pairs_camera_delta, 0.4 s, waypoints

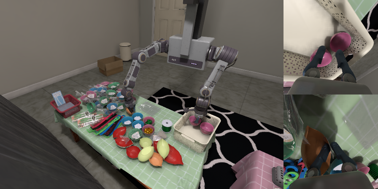R -73 125 1167, 23 77 59, 93 -36 11, 2. L 370 163 972, 9 68 73, 31 -72 63, 27. Base. Camera 770, -1 -84 -55

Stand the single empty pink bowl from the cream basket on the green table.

R: position x=-7 y=-9 z=-7 rotation rx=-2.8 ry=-4.8 rz=+7.5 grip=-2 | L: rotation rx=+0.0 ry=+0.4 rz=+0.3 | base forward=+0 left=+0 turn_left=+0.0
